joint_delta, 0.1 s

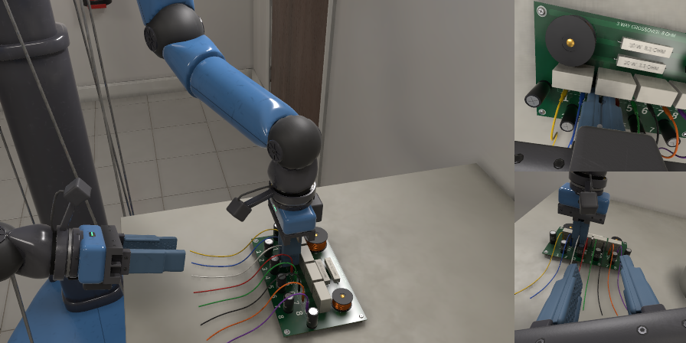R joints -19 18 54 81 -61 55, 523 140 980, 11 95 -27, 93 0 38, 44. L joints 15 14 72 0 -86 66, 501 333 881, -1 0 -100, 99 -15 -1, 5. Torso joints 845. Camera 1047 53 1502, -75 31 -59, 38 92 0

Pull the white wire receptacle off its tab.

R500499501500500499500 L500495535500472500495
